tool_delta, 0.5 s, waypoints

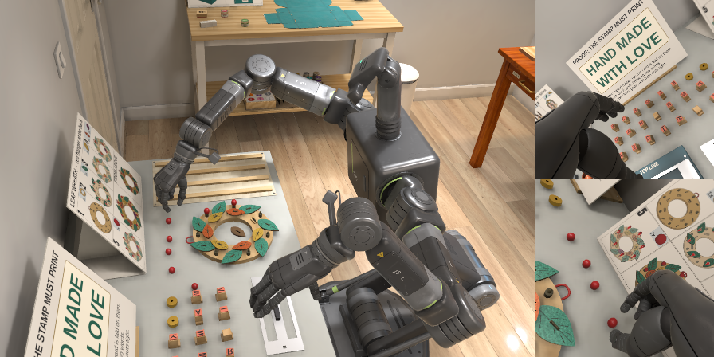R -238 1009 1143, -1 100 -2, -70 -2 -72, 14, tips 15 26 124, 15 68 126, 6 43 74, -10 40 66, -21 39 60. L 62 790 638, -2 100 0, 98 2 17, 96, tips 15 12 123, 21 -106 124, 4 -106 125, -13 -107 122, -28 -104 102. Base. Camera 1898, 2 62 78, 100 -3 0

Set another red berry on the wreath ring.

R488515524500499495499t500500500i500500500m500500500r500500500l499500499 L500501500500500500500 B500500500
